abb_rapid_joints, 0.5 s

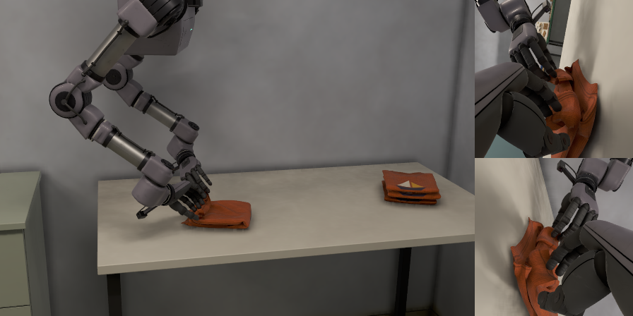R joints -49 1 104 87 -53 -163, 107 -77 50, 66 27 -70, -11 96 27, 30, tips 15 24 124, 22 69 125, 5 70 125, -13 70 122, -33 71 109. L joints -47 1 104 84 -55 -162, 113 74 50, 65 -31 -70, 15 95 -27, 30, tips 15 -24 125, 22 -69 125, 5 -69 125, -13 -70 122, -33 -70 109. Torso joints 648. Base. Camera 343 -1796 730, -6 96 -28, 100 7 1
T_ROB_R: MoveAbsJ [-48.8,0.8,103.7,86.7,-52.6,-163.4], vmax, fine, tool0;
T_ROB_R: g_MoveTo 30.4;
T_ROB_R: Set_thumb [14.9,24.1,124.4];
T_ROB_R: Set_index [22.5,69.3,125.3];
T_ROB_R: Set_middle [5.0,69.7,125.1];
T_ROB_R: Set_ring [-12.8,69.8,121.7];
T_ROB_R: Set_little [-33.0,70.7,109.5];
T_ROB_L: MoveAbsJ [-47.3,0.6,103.8,84.0,-55.0,-161.8], vmax, fine, tool0;
T_ROB_L: g_MoveTo 29.9;
T_ROB_L: Set_thumb [15.0,-24.5,124.7];
T_ROB_L: Set_index [22.5,-69.4,125.3];
T_ROB_L: Set_middle [5.0,-69.3,125.1];
T_ROB_L: Set_ring [-12.8,-69.9,121.9];
T_ROB_L: Set_little [-33.0,-70.5,109.3];
Set_torso [648.2];
Set_base [0.0,0.0,0.0];

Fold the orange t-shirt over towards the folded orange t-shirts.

T_ROB_R: MoveAbsJ [-50.1,1.7,108.0,82.8,-53.4,-154.3], vmax, fine, tool0;
T_ROB_R: g_MoveTo 30.5;
T_ROB_R: Set_thumb [14.9,24.3,124.4];
T_ROB_R: Set_index [22.2,69.5,124.8];
T_ROB_R: Set_middle [5.0,70.1,125.3];
T_ROB_R: Set_ring [-13.1,69.1,121.5];
T_ROB_R: Set_little [-33.2,70.7,109.4];
T_ROB_L: MoveAbsJ [-48.5,1.6,107.7,80.8,-56.6,-153.6], vmax, fine, tool0;
T_ROB_L: g_MoveTo 29.8;
T_ROB_L: Set_thumb [14.8,-24.6,124.7];
T_ROB_L: Set_index [22.5,-70.2,125.1];
T_ROB_L: Set_ring [-13.1,-69.9,121.8];
T_ROB_L: Set_little [-32.6,-70.2,109.1];
Set_base [0.0,-0.1,0.0];
